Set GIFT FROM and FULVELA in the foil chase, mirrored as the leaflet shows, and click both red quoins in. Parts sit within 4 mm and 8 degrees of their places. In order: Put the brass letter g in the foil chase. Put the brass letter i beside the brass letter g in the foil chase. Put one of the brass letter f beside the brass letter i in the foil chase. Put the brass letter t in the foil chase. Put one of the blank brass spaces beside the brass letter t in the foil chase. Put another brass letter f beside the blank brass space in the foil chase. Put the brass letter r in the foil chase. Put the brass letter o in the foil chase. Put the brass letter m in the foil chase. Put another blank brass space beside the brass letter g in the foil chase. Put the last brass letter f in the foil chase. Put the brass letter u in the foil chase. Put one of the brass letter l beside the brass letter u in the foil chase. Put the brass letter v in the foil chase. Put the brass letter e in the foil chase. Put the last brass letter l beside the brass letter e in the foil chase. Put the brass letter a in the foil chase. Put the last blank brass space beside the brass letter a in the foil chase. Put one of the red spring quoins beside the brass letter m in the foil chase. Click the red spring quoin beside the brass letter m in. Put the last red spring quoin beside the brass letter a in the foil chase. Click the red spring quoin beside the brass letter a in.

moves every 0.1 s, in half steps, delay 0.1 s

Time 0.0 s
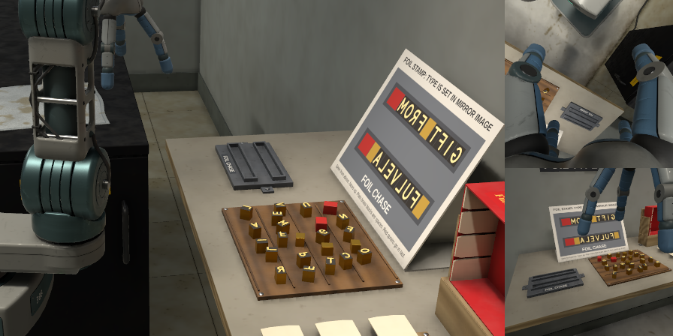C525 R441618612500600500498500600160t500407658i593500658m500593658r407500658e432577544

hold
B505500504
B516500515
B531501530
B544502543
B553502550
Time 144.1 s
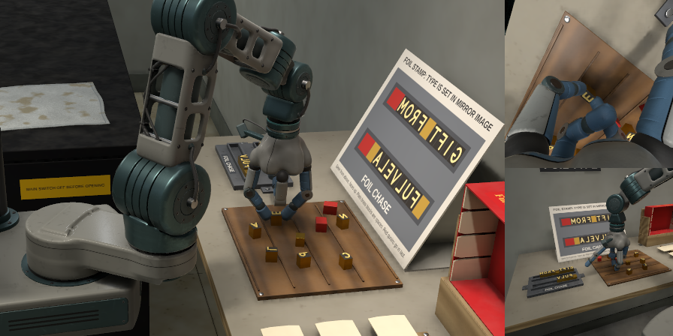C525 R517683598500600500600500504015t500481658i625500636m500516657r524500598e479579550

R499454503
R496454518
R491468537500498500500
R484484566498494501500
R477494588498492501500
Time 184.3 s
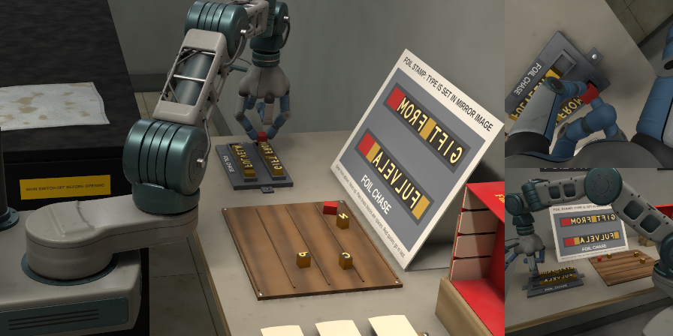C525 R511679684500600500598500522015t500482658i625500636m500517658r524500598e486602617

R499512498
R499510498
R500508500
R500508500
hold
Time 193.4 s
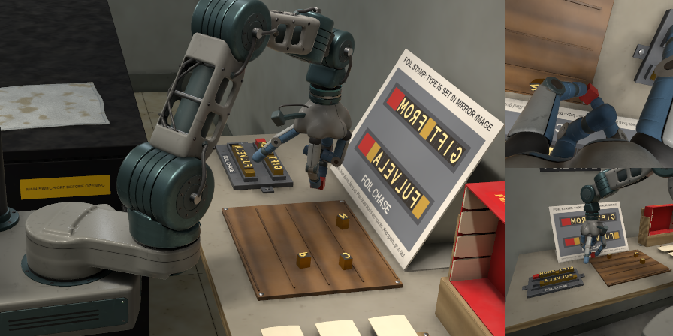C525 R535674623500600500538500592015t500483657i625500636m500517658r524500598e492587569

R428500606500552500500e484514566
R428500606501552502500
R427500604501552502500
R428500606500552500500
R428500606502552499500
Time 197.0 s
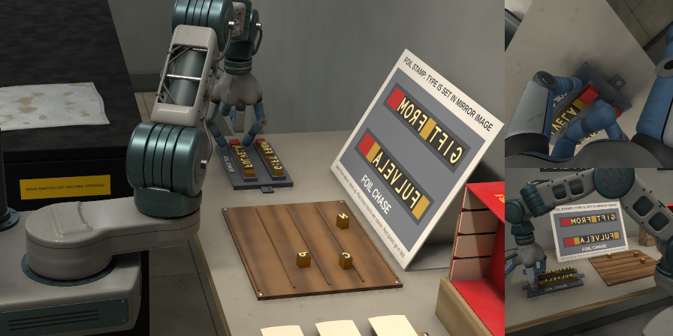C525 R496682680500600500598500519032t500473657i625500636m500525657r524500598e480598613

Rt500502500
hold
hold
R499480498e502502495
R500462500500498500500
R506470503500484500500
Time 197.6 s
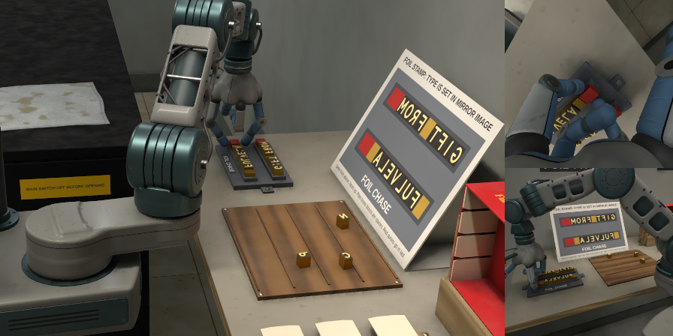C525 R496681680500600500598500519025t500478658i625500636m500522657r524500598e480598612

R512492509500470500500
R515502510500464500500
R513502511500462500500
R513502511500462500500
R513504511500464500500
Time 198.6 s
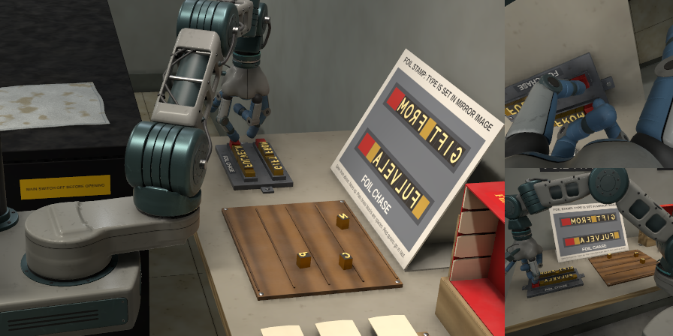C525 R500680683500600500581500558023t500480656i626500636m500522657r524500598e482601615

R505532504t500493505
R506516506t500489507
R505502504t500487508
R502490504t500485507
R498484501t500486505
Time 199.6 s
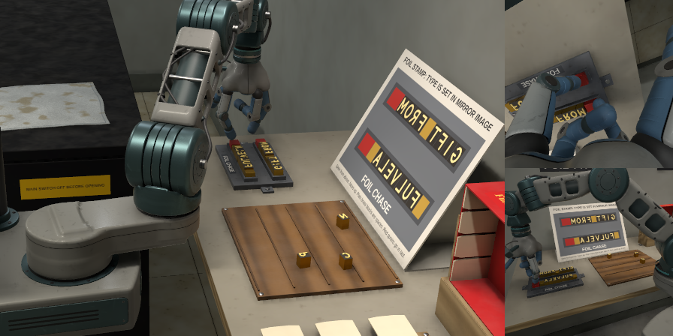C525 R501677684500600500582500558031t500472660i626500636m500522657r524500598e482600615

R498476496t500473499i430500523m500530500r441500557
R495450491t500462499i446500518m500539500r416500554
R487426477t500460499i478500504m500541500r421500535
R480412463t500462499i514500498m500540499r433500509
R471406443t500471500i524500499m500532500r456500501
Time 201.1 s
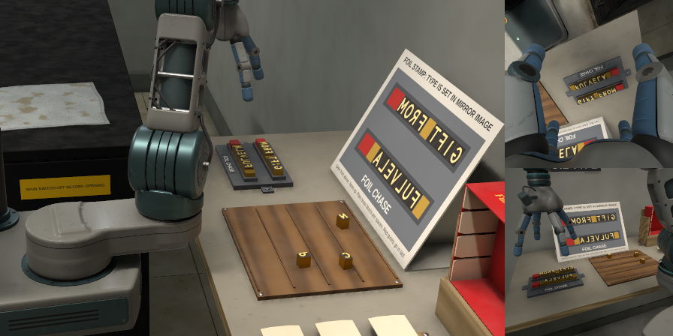C525 R488641660500600500582500558160t500407657i594500658m500594657r406500657e475583589

hold
hold
hold
hold
hold
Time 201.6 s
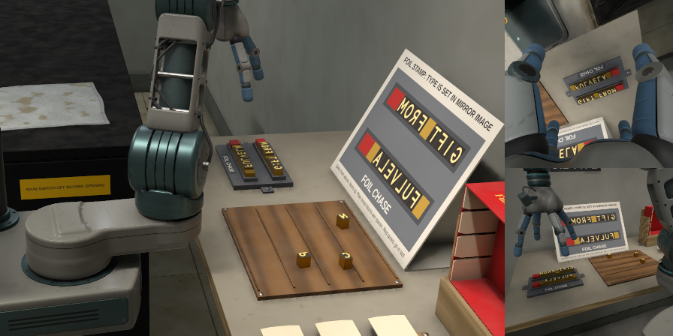C525 R488641660500600500582500557160t500407657i594500658m500594657r406500657e475583589

hold
hold
hold
hold
hold
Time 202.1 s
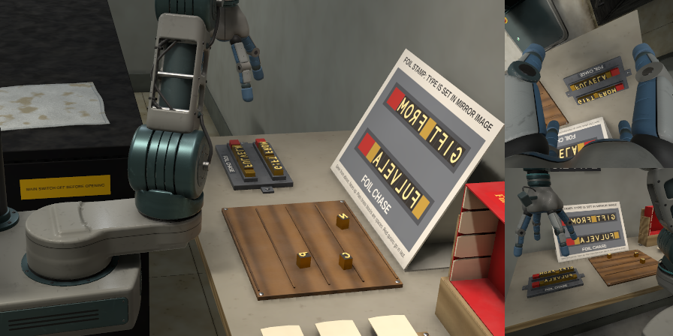C525 R488641660500600500582500557160t500407657i594500658m500594657r406500657e475583589

done
